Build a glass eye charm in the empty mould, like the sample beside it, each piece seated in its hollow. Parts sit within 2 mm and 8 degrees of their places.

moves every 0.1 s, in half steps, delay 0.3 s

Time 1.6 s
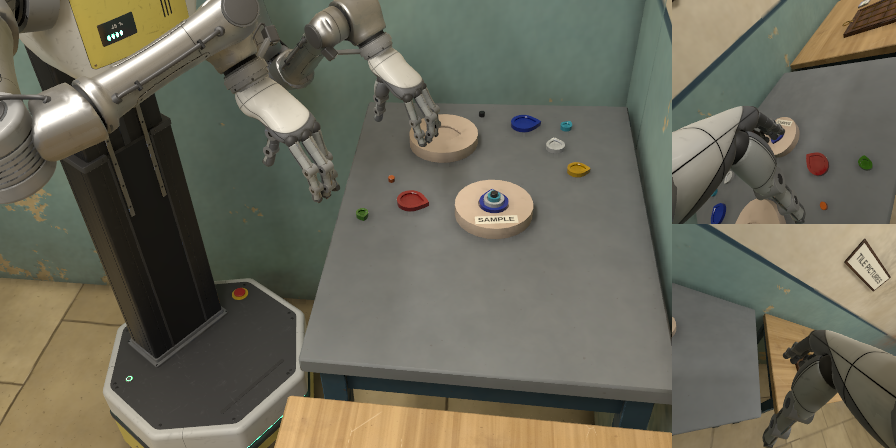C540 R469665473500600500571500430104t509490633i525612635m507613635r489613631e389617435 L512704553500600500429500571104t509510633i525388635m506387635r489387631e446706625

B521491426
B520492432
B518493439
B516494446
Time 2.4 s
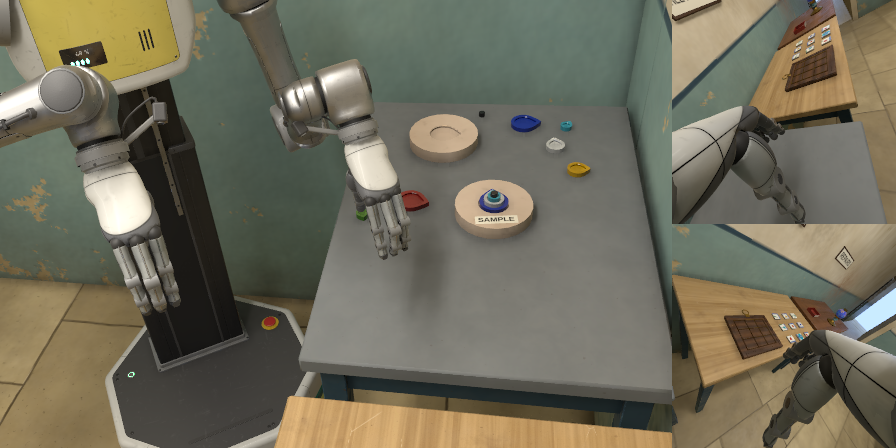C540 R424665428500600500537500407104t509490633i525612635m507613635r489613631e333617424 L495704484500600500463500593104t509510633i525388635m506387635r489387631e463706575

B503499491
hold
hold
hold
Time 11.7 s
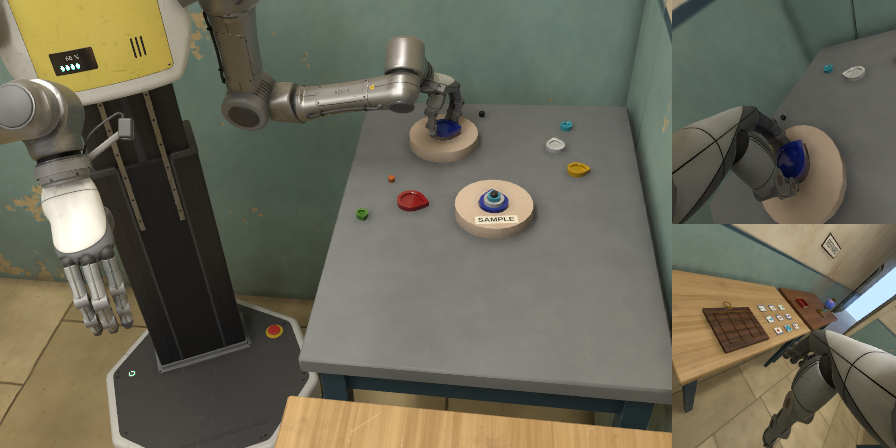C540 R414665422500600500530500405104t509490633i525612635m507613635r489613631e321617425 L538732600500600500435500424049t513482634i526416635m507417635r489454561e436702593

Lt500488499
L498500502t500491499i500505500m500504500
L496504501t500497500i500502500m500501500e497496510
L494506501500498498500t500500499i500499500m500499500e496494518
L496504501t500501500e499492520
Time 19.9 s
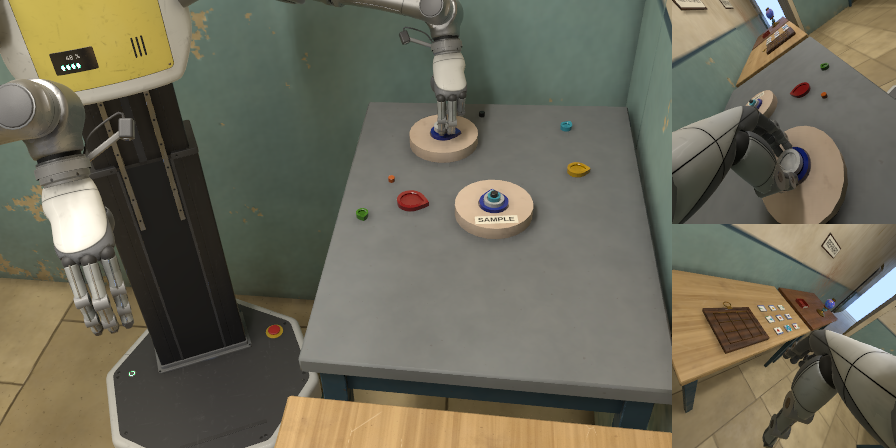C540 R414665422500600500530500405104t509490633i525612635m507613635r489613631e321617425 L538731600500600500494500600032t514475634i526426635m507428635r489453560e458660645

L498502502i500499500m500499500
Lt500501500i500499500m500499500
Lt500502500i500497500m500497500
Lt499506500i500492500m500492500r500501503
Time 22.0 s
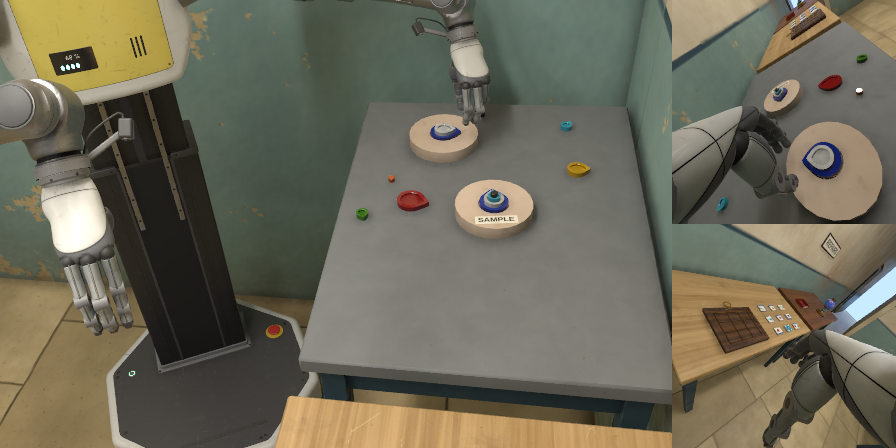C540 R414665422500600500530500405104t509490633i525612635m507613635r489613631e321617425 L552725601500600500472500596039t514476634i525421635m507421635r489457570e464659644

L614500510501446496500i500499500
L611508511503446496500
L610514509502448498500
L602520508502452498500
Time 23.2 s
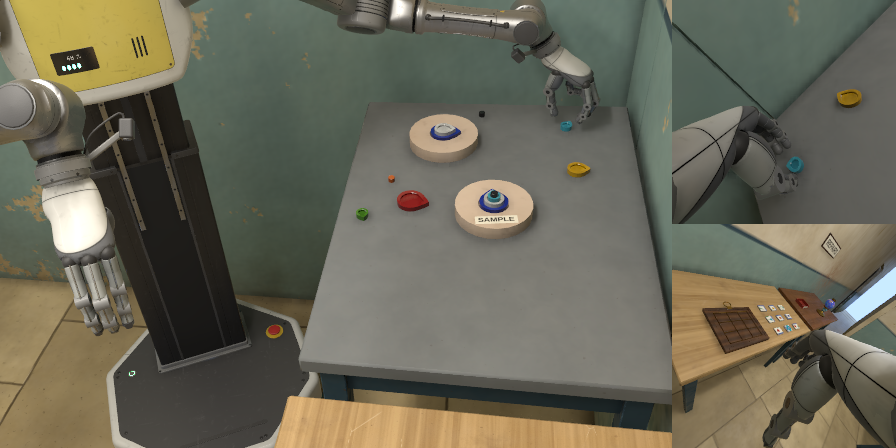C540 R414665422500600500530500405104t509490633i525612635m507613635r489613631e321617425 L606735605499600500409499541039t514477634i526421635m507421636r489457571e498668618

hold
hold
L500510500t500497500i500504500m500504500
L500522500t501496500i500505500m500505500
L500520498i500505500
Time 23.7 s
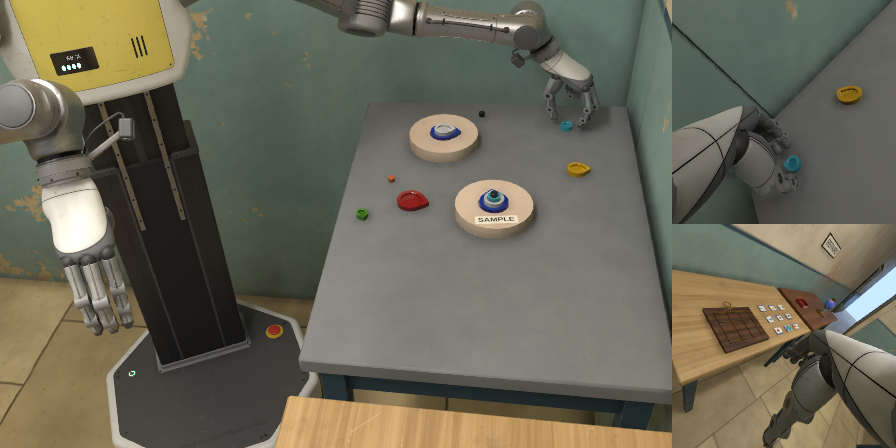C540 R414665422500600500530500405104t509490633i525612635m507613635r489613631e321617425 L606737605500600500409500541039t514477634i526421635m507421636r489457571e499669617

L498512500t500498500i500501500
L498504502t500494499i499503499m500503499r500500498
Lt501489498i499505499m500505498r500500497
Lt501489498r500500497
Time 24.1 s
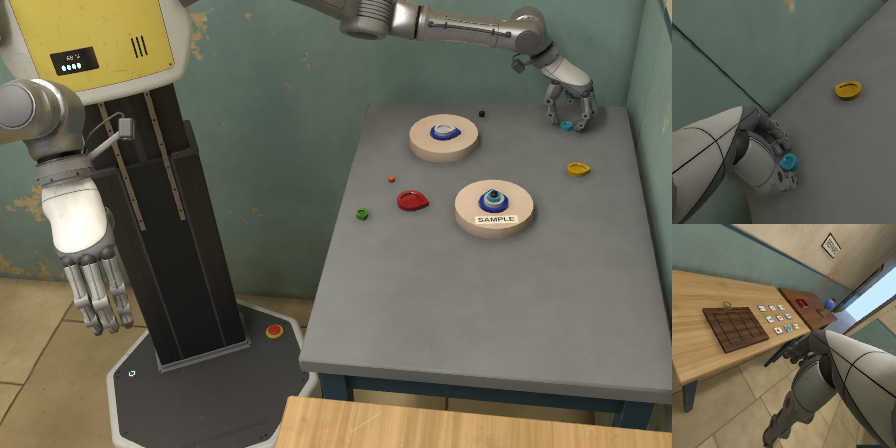C540 R414665422500600500530500405104t509490633i525612635m507613635r489613631e321617425 L607740605500600500409500541031t515473634i526426635m507426636r489457571e500670615

Lt500492498r500500497
Lt499500500i500501500m500501500r500500497
L496500501t500496499i500503500m500502500r500500497
L496498501t500494499m500503500r500499497
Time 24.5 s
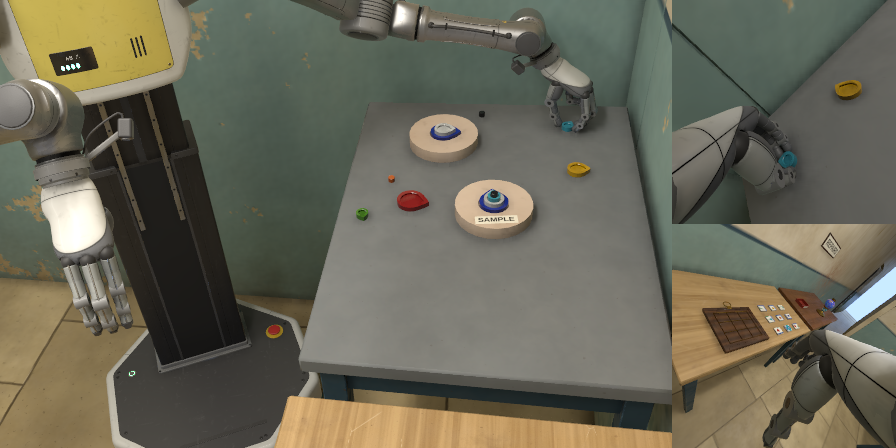C540 R414665422500600500530500405104t509490633i525612635m507613635r489613631e321617425 L607741605500600500409500541020t516466633i525430635m507430634r489457569e500670614

Lt500493499i500504500r500499497
Lt500492498i500505499m500504499r500499497
Lt500492498r500499497
Lt500492498i499506498
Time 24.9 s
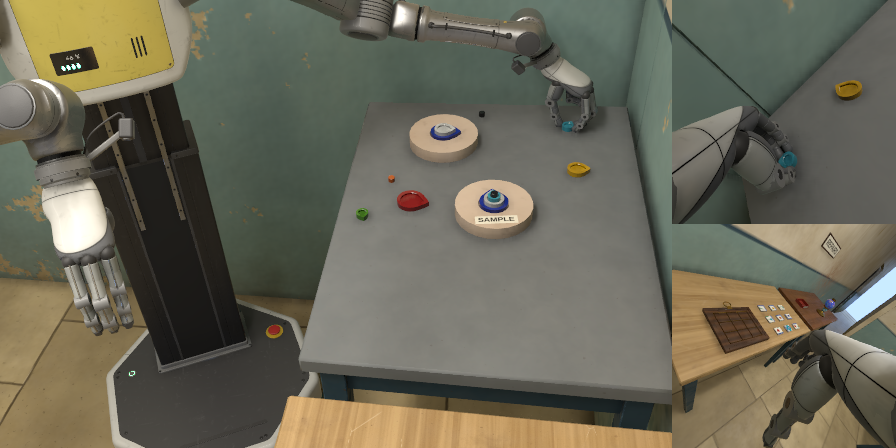C540 R414665422500600500530500405104t509490633i525612635m507613635r489613631e321617425 L607740604500600500409500541019t516466633i525430635m507431634r489456565e500670614

Lt500492498r500499498
L498498502t500492498r500498499
L496486501t500492498i499505499
L492470501500502500500t500492498
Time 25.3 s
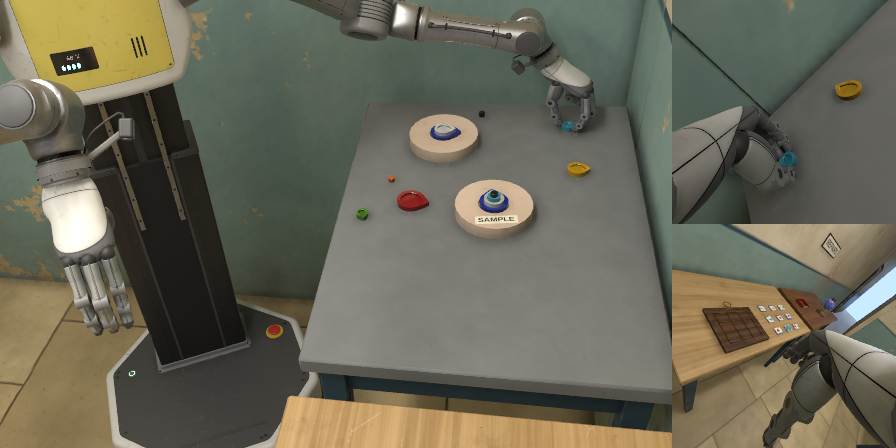C540 R414665422500600500530500405104t509490633i525612635m507613635r489613631e321617425 L607740604500600500409500541018t516466633i526431635m507432634r489455561e500670614

L476450501500508498500t500491498e476496529
L456440498500518498500t500491498
L424444496500530500500t500491498m499504499
L400454494498540502500t500491497
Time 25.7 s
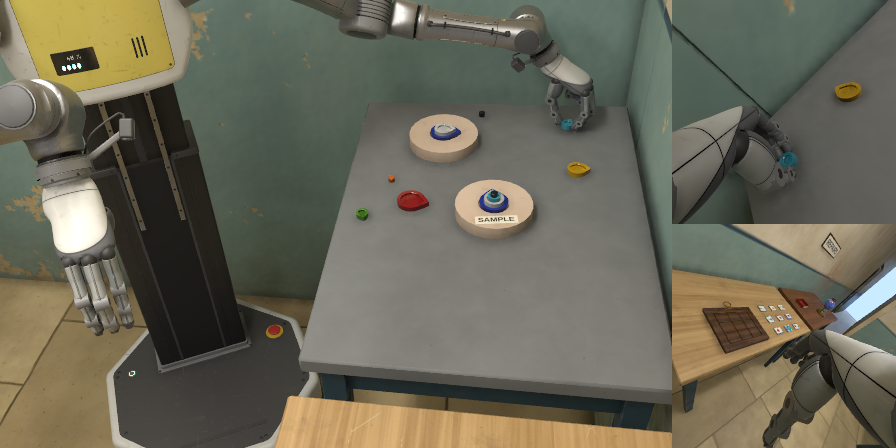C540 R414665422500600500530500405104t509490633i525612635m507613635r489613631e321617425 L606738605500600500409500541018t516466633i525431635m507432634r489453560e499669616

L384468494498546502500t500491497
L382478494498548502500t500491498i499506499
L382486494498548502500t500492498
L382490492498550502500t500492498
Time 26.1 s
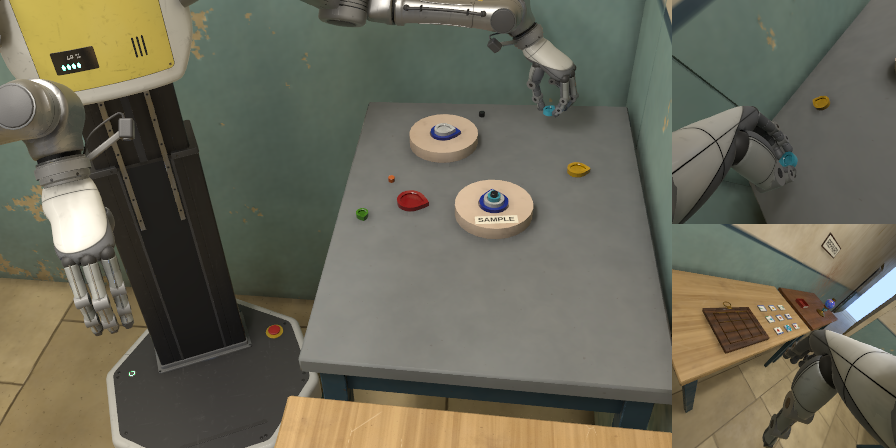C540 R414665422500600500530500405104t509490633i525612635m507613635r489613631e321617425 L589727603501600501421500561018t516466633i525431635m506432634r489453560e482666632

L380496491498550502500t500491498
L382498494497548504500t500491498
L390504495499544504500t500491498
L404508495500540502500t500491497
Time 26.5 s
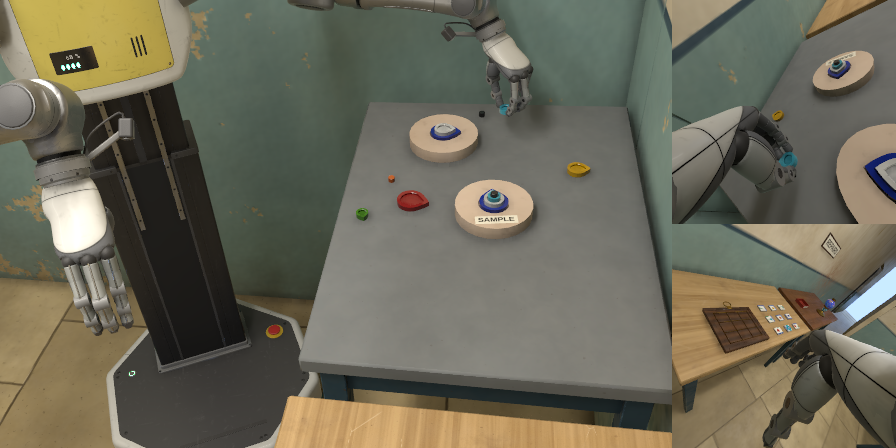C540 R414665422500600500530500405104t509490633i525612635m507613635r489613631e321617425 L569724602501600501443500582018t516466634i525431636m506433634r489453560e471662640

L424512496498532502500t500491497e465502507
L444514496498522502500t500491497e471518494
L464518497498514502500t500491498e482528485
L482518500500508502500t500491498e490526484
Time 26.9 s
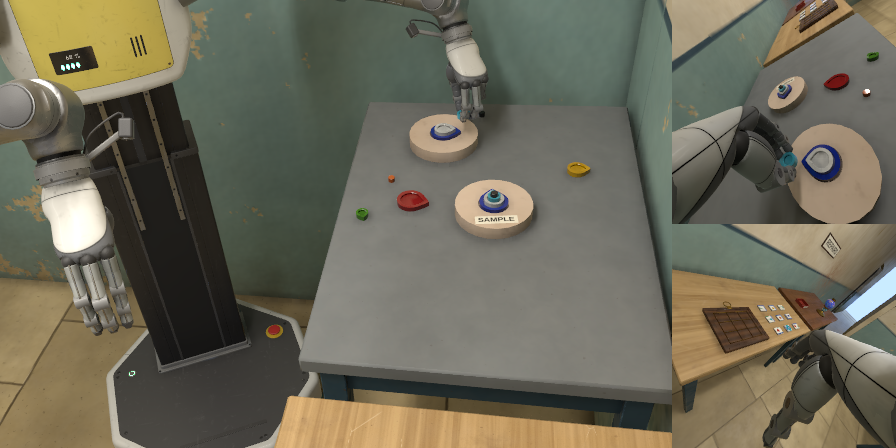C540 R414665422500600500530500405104t509490633i525612635m507613635r489613631e321617425 L546725600501600501471499596018t516466634i525431636m506433634r489453560e459658646

L494512501t500491498e499518490
Lt500491497
L498500502t500491497
Lt499491497
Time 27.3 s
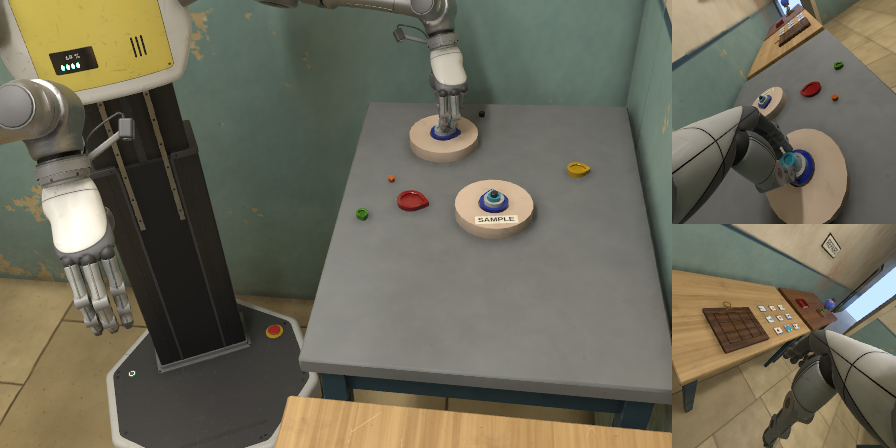C540 R414665422500600500530500405104t509490633i525612635m507613635r489613631e321617425 L538729600501600500483500598018t516466634i525431636m506433634r489453560e454663643

Lt499491498
Lt499491498
Lt499494498i500505498m500502499
L498502502t500498500i500502500m500501500
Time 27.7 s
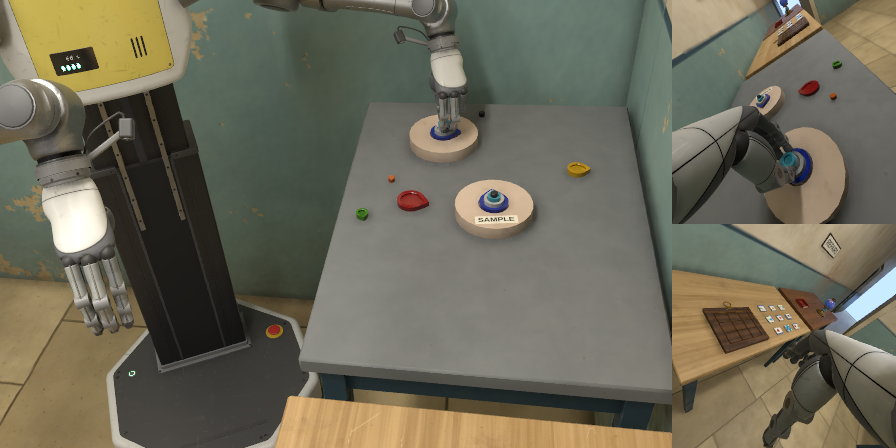C540 R414665422500600500530500405104t509490633i525612635m507613635r489613631e321617425 L538729600500600500483500598018t516466633i525431636m506433634r489453560e454664643

L495506503t500500499i500499500m500499500
hold
L497500504t500500499i500499500m500499500
Lt500501500i500499500m500499500
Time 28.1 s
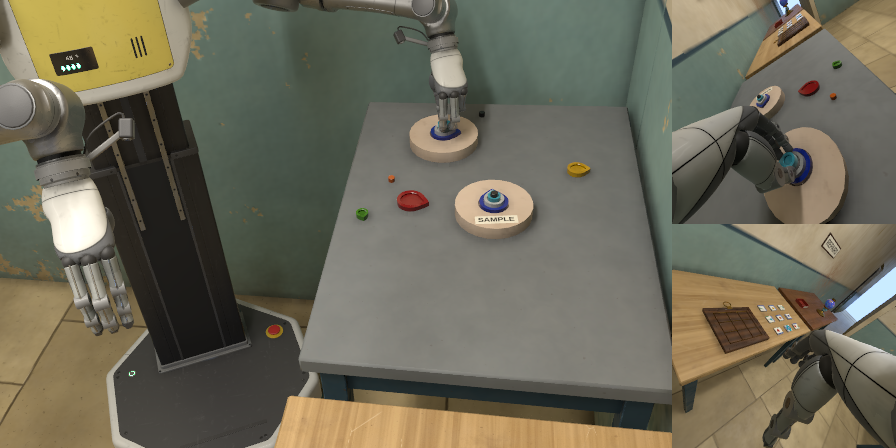C540 R414665422500600500530500405104t509490633i525612635m507613635r489613631e321617425 L538730600500600500483500598019t516467634i526431635m506433634r489453560e454664643

Lt499503500i500497500m500497500
Lt499507501i500493500m500493500r500502503
Lr500503507
Lt499505501m500495501r500503507
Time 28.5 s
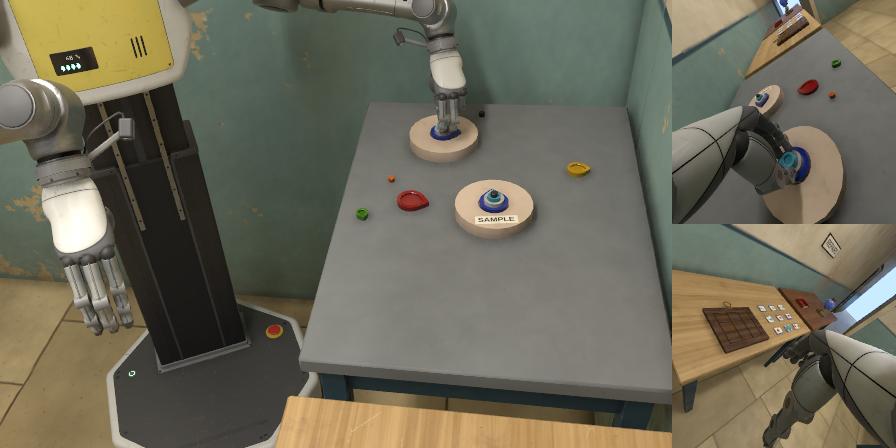C540 R414665422500600500530500405104t509490633i525612635m507613635r489613631e321617425 L538730600500600500483500598021t516468633i525429636m506431635r489453560e454664643

Lr500501507
L498496502500498500500t500498500i500503499m501501500r500501505
L500488502500496500500t500496500i500502500m500501500
L501476506498492500500t501492499i500504499m500503499r500500501
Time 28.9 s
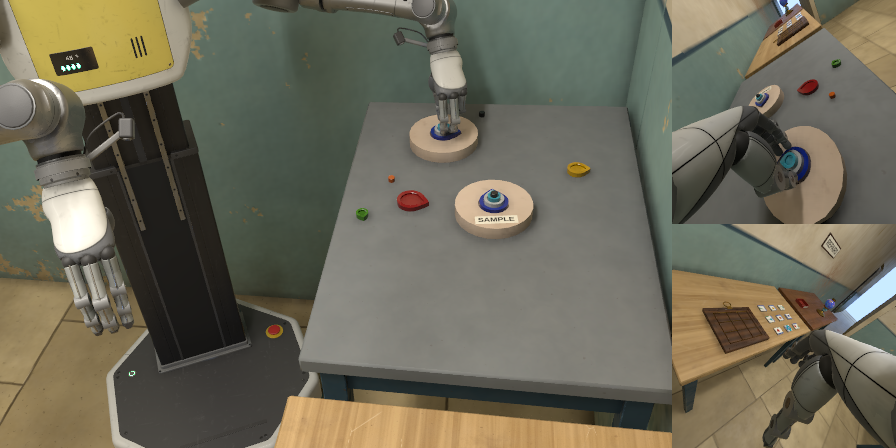C540 R414665422500600500530500405104t509490633i525612635m507613635r489613631e321617425 L538730600500600500483500598035t514474634i525423636m506424635r489456566e454664643

L510472514498476500500t500499500i500502500m500502500r500500501
L519474521500460500500t500497500r500499500
L528480530500444500500t500502500
L533486537500432498500
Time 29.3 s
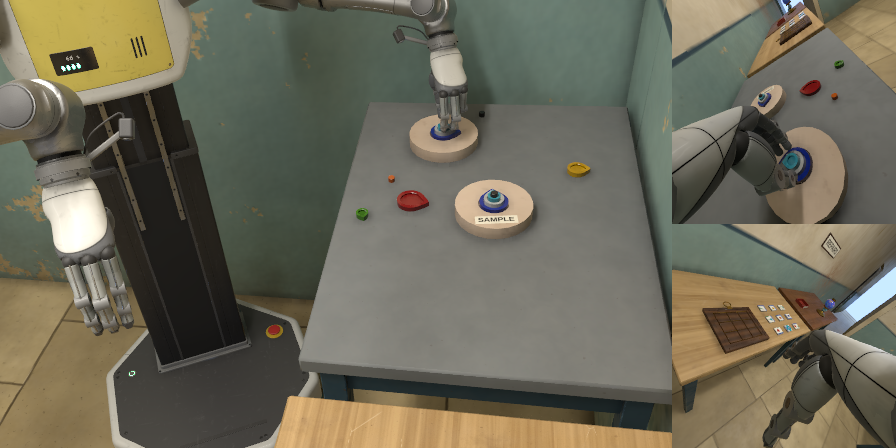C540 R414665422500600500530500405104t509490633i525612635m507613635r489613631e321617425 L539727601500600500478500598028t515470634i525426635m507425635r489457571e452663644

L537492539500428498500e469536476
L537496539500426498500t500501500r500501500e475546464
L537502537500426500500e482554457
L537506537500426498500e491560448
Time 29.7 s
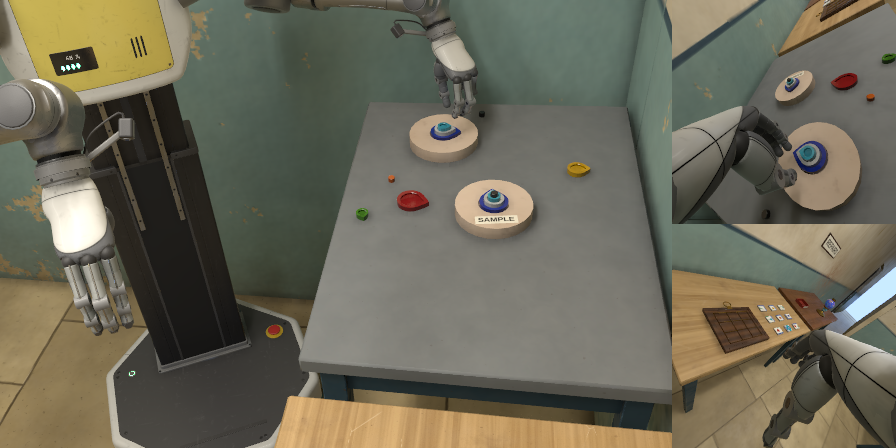C540 R414665422500600500530500405104t509490633i525612635m507613635r489613631e321617425 L544724606500600500445500584028t515471634i525426635m507426635r489456571e448665643

L537510539502426498500e500566439
L537514539502428498500e512566431
L534522535502434500500
L528528530502442500500
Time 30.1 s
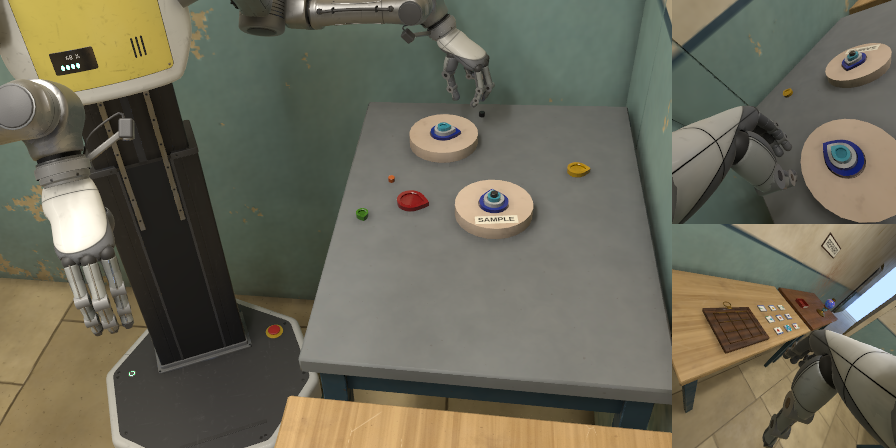C540 R414665422500600500530500405104t509490633i525612635m507613635r489613631e321617425 L554725615500600499408500539029t515471634i525426635m507426635r489457571e445678632

L519536521502458498500
L512540514502472498500
L505534507502486498500
L499526504502494500500
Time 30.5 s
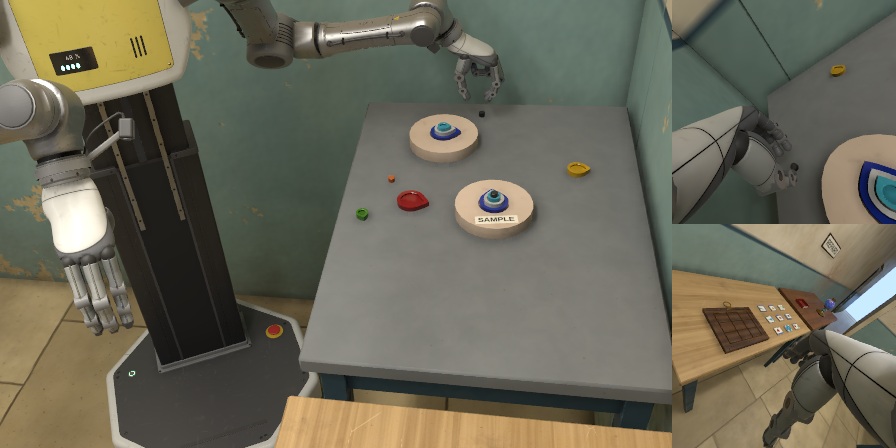C540 R414665422500600500530500405104t509490633i525612635m507613635r489613631e321617425 L560729622500600499400499495029t515471634i525426635m507426635r489457571e449689619

L498514502
L498506502
hold
hold
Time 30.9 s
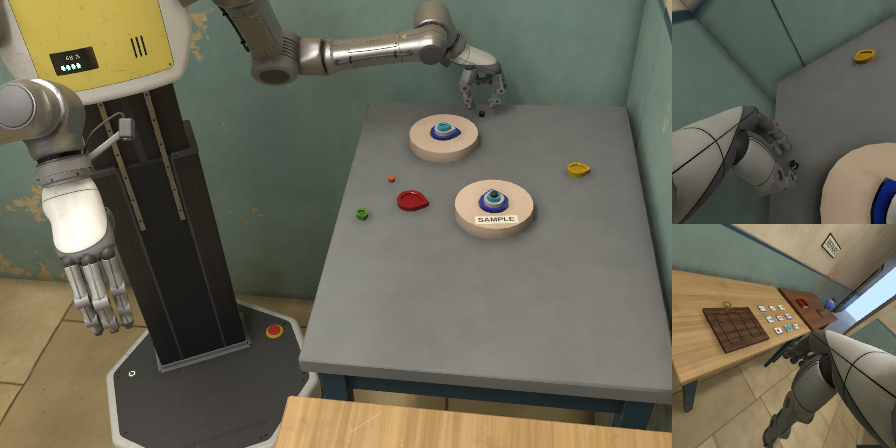C540 R414665422500600500530500405104t509490633i525612635m507613635r489613631e321617425 L562736623500600499401500485029t515471634i525426635m507426635r489457571e450691615

hold
L500510502t500498500i500503500m500503500
L500520502t501496500i500504500m500505500
L500520502i500505500m500505500
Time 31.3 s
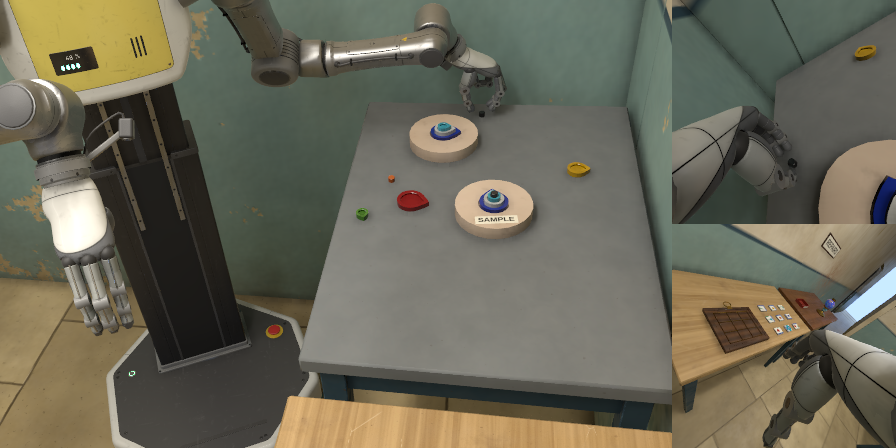C540 R414665422500600500530500405104t509490633i525612635m507613635r489613631e321617425 L562737623500600500401500485029t515471634i525426635m507426635r489457571e450691615

L498512502t500501500i501500500m500501500
Lt500496499i500502499m500502499r500500499
Lt500501500i500501500m500501500r500500501
L498500500i499500500m500501500
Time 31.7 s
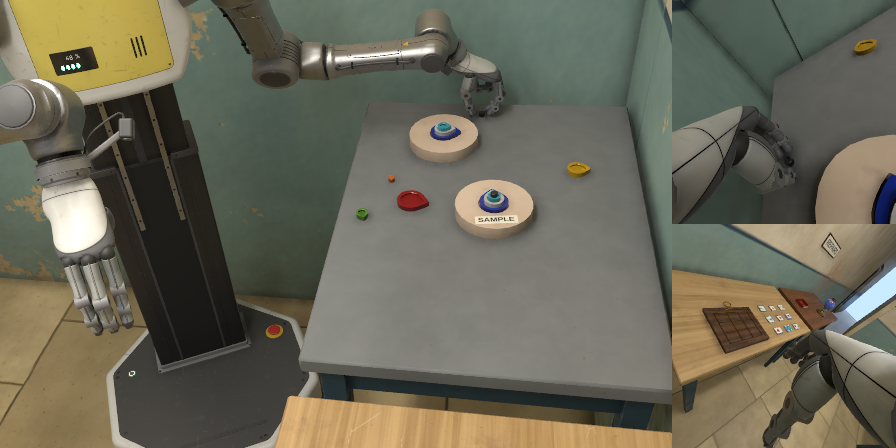C540 R414665422500600500530500405104t509490633i525612635m507613635r489613631e321617425 L562740624500600500401500485021t516468634i526431635m507431635r489457571e450692614

Lt500497500i500501500m500502500r500499500
Lt500492498i499503499m500504498r500500497
Lt501490498i500505499m500505498
L498498502t500492498r500500497
L498484502t500496499m500502500r500500497
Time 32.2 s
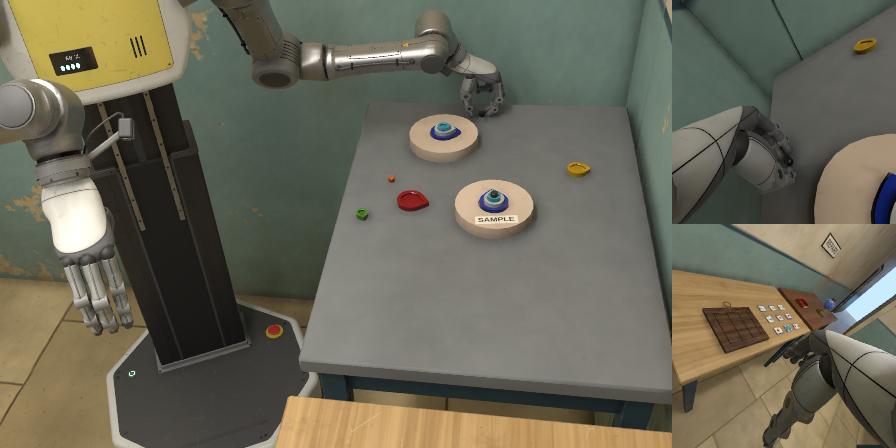C540 R414665422500600500530500405104t509490633i525612635m507613635r489613631e321617425 L562740623500600500401500485019t516467634i525432635m507433635r489456571e450692614

L496468499500502500500t499496499i499503500m500502500r500500497
L489446492500510498500t499496499r500500497
L476432481500522498500t500496499i499504499m500503499r500499497
L459432464500540500500t500495499i500504499r500499497
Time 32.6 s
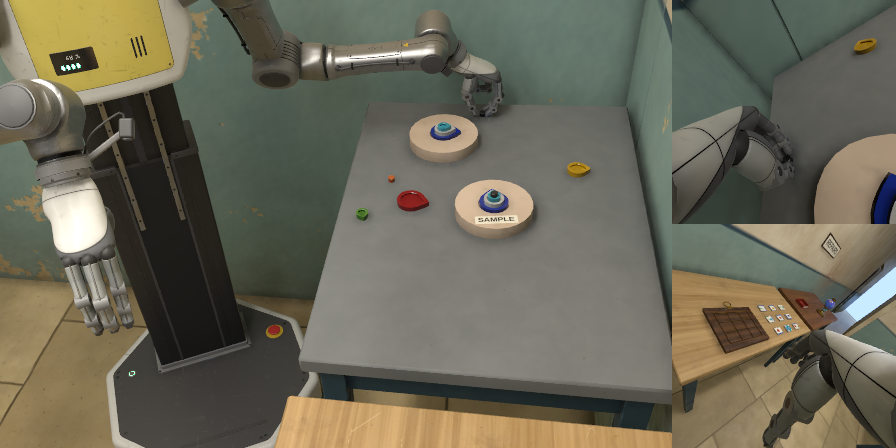C540 R414665422500600500530500405104t509490633i525612635m507613635r489613631e321617425 L562740623500600500401500485008t517460632i525435634m507437633r489456568e450692614

L442444450500556502500t500495499r500499497
L433462442498566502500t500494499i500504499r500499497e456450558
L434476440498568500500t500494499m500503500e460450553
L439490441498562500500t500494498i499504499r500499499
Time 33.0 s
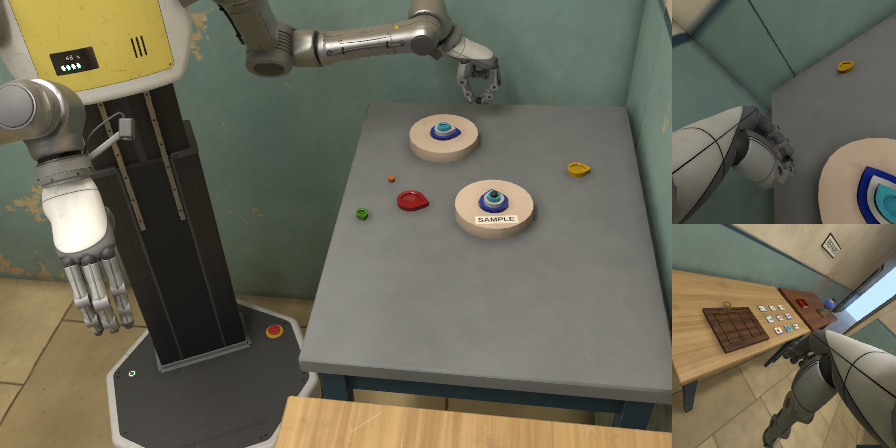C540 R414665422500600500530500405104t509490633i525612635m507613635r489613631e321617425 L556726618500600501400500506007t517460633i525436635m507438634r489456563e443684625

L444500450498554502500t500493498i499505499m500504499r500498499
L457508460498544502500t500493498
L468516471498534502500t500493498i499506499m499504499
L480518483498520502500t500492498
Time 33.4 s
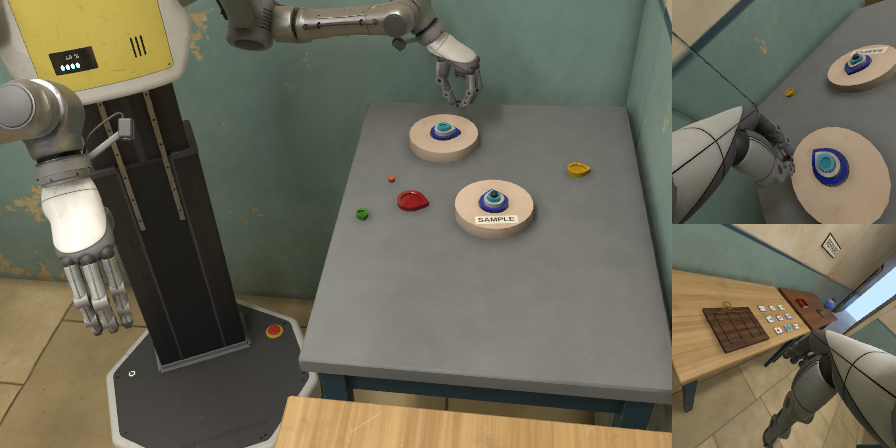C540 R414665422500600500530500405104t509490633i525612635m507613635r489613631e321617425 L545723607501600501411500545006t517460633i526436635m507438634r489455561e437677632

L489518494498510500500t500492497
L496512499t501491497i499506498m500504498
L498506502
hold
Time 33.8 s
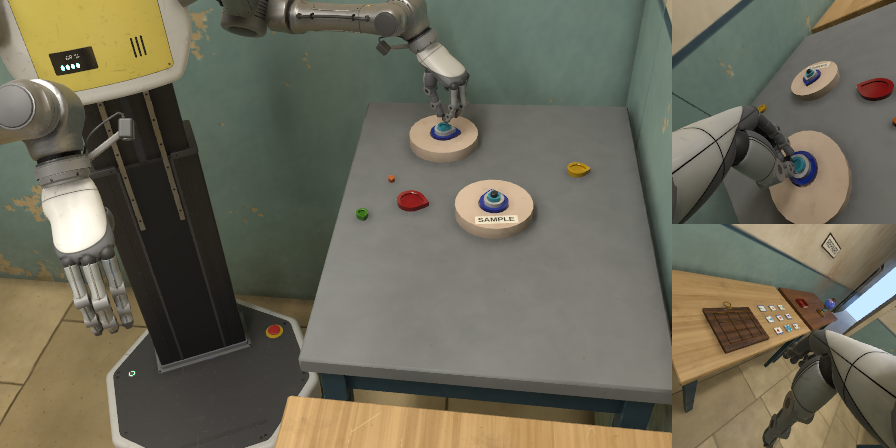C540 R414665422500600500530500405104t509490633i525612635m507613635r489613631e321617425 L538726600500600501424500565006t517460633i525437635m506439635r489453560e436673636

hold
Lt500491497m500504499
Lt500491497
Lt500493498i499504498m500503499
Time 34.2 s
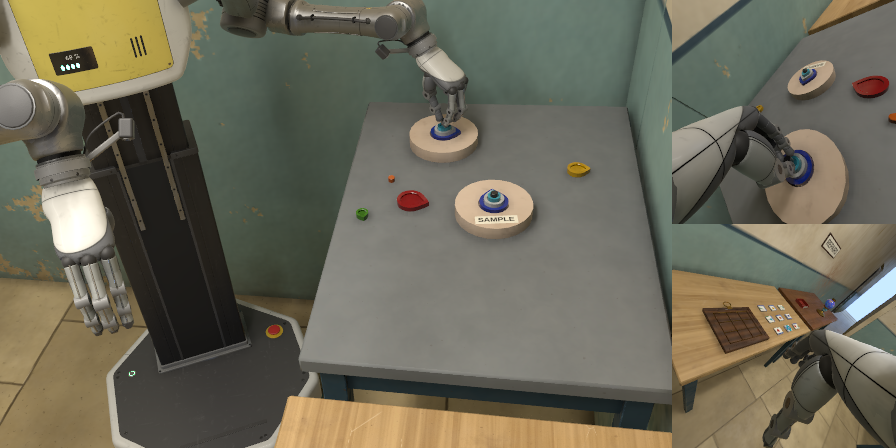C540 R414665422500600500530500405104t509490633i525612635m507613635r489613631e321617425 L538728600500600500425500566005t517460633i525437635m506439634r489453560e435673636

L496502501t500498499i500502499m500501499
L495504503t500501500i500499500m500500499
Lm500499500
L498500502i500499500m500499500
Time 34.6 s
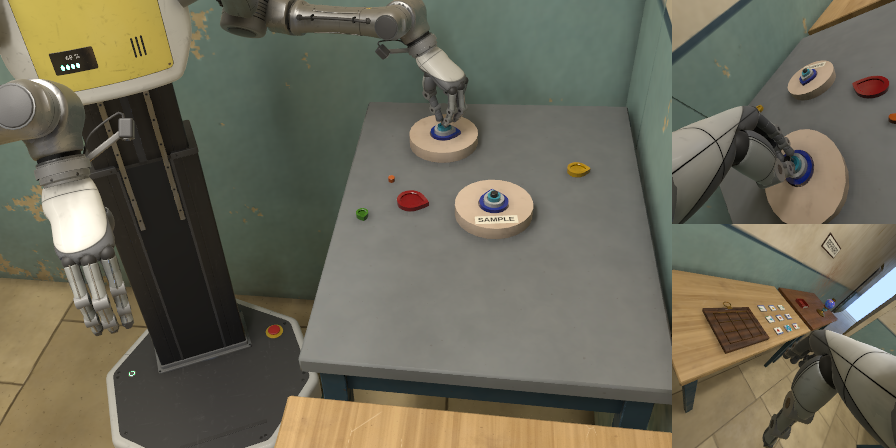C540 R414665422500600500530500405104t509490633i525612635m507613635r489613631e321617425 L538728600500600500425500566005t517460633i525437635m507439635r489453560e435673636

Lt500501500i500499500m500498500
Lt500503500i500497500m500496500
Lt499508500i500492500m500491500r500502503
Lt498510500i500491500m500490500r500503507
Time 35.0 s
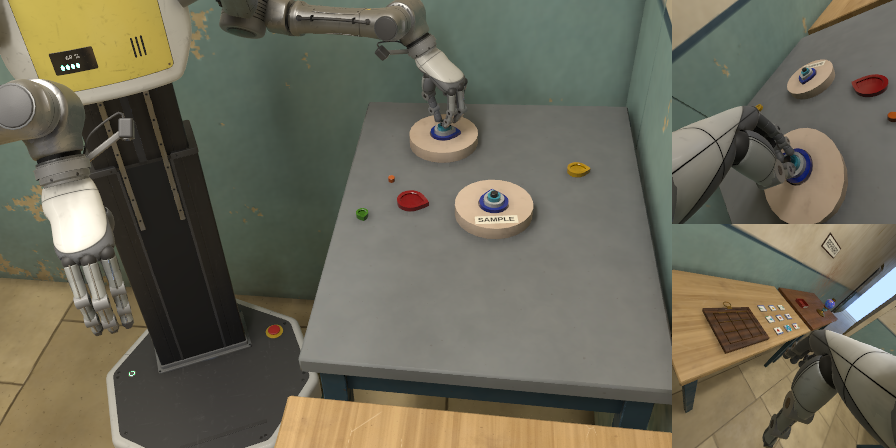C540 R414665422500600500530500405104t509490633i525612635m507613635r489613631e321617425 L538728600500600500425500566008t517461633i526436635m507438635r489453560e435673636

Lt499508501m500492501r500503507
Lr500502507
hold
Lr500500503
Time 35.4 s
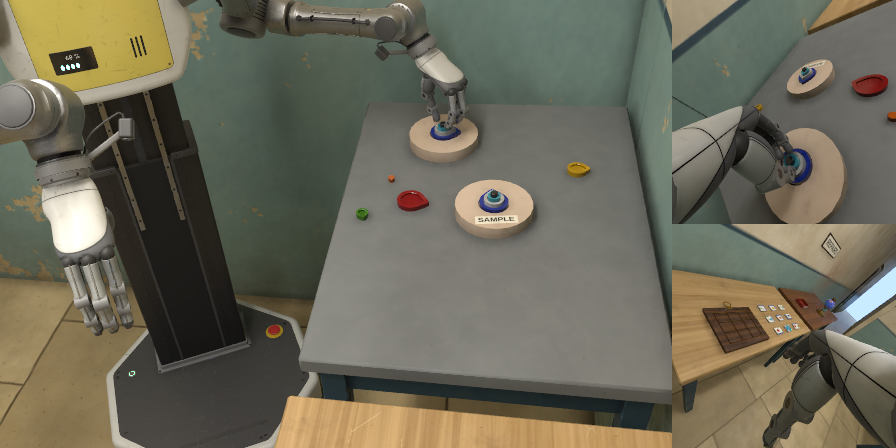C540 R414665422500600500530500405104t509490633i525612635m507613635r489613631e321617425 L538728600500600500425500566025t515470633i526428635m507428635r489456565e435673636

hold
Lr500500501
Lt500501500i500499500m500499500r500500501
L498488502t499505500i500496500m500495500
L496474501t499508500i500492500m500492500
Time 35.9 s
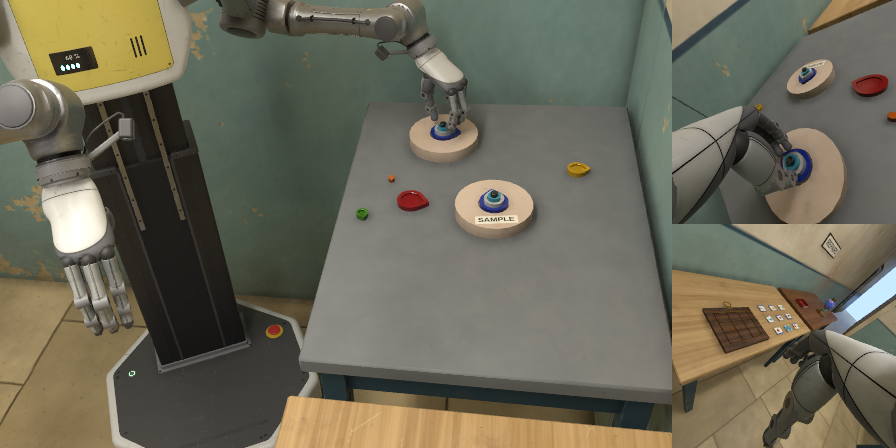C540 R414665422500600500530500405104t509490633i525612635m507613635r489613631e321617425 L538728600500600500425500566030t515472634i526426635m507426635r489457571e435673636

L492454499t499509500i500492500m500492500
L486438498e494480515
L474424496e487476518
L467422493
L471432494
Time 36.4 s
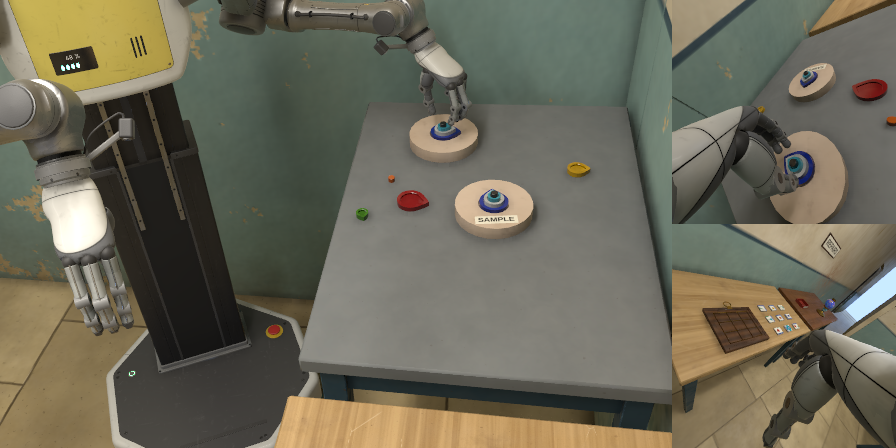C540 R414665422500600500530500405104t509490633i525612635m507613635r489613631e321617425 L537724600501600500425500566044t514479634i526419635m507419636r489457571e435671638

L478448495
L488466498
L494478501
hold
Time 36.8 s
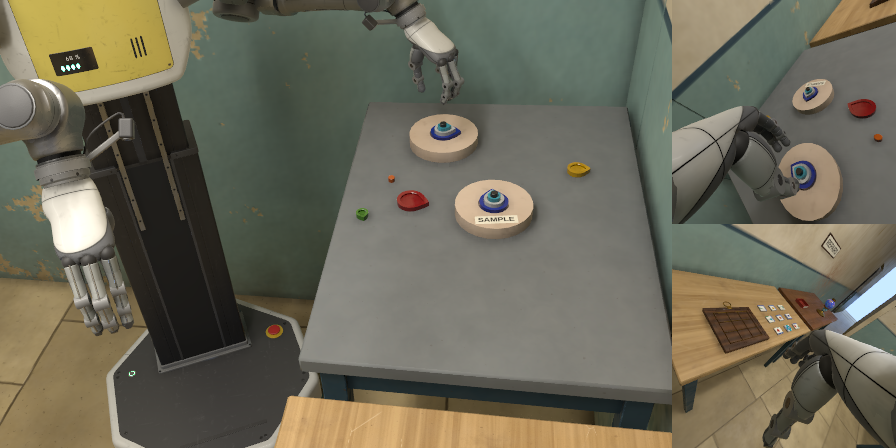C540 R414665422500600500530500405104t509490633i525612635m507613635r489613631e321617425 L532709599501600500425500566049t513482634i526417635m507417636r489457571e431666642

L498496502
hold
hold
hold
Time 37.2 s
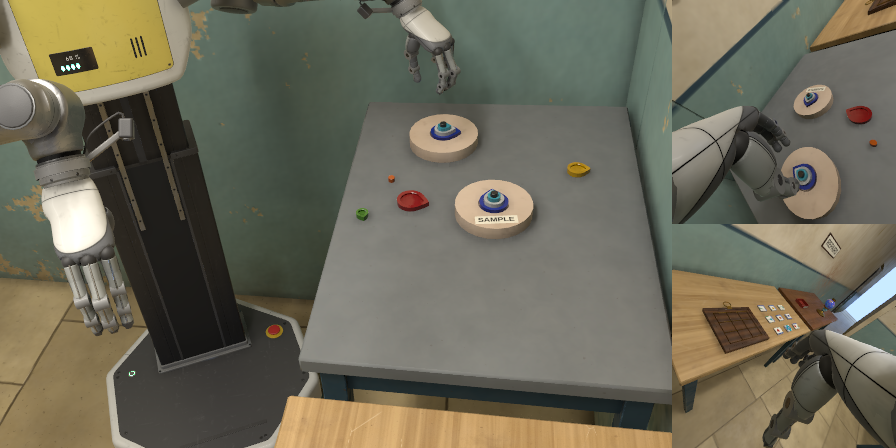C540 R414665422500600500530500405104t509490633i525612635m507613635r489613631e321617425 L530703598500600500425500566049t513482634i526417635m507417636r489457571e431663643

hold
hold
hold
hold
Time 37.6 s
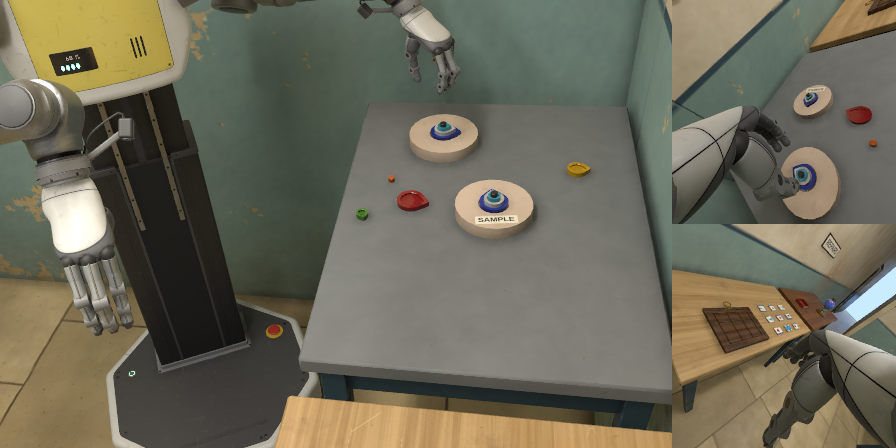C540 R414665422500600500530500405104t509490633i525612635m507613635r489613631e321617425 L530703598500600500425500566049t513482634i526417635m507417636r489457571e431663643

hold
hold
hold
hold
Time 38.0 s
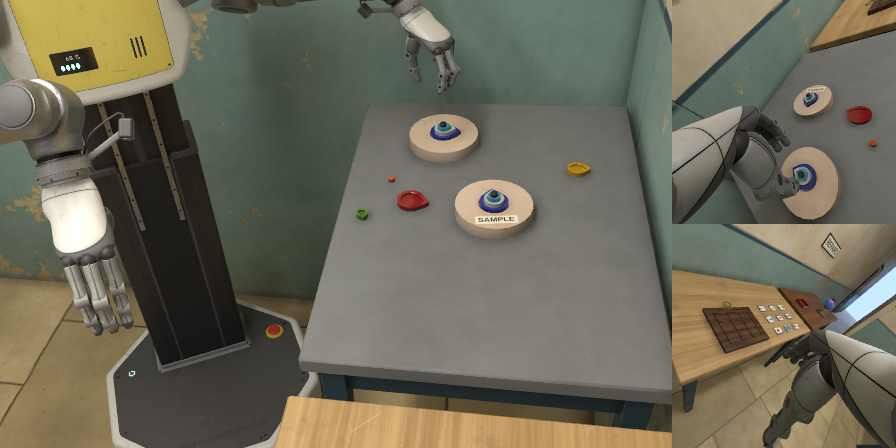C540 R414665422500600500530500405104t509490633i525612635m507613635r489613631e321617425 L530703598500600500425500566049t513482634i526417635m507417636r489457571e431663643

done
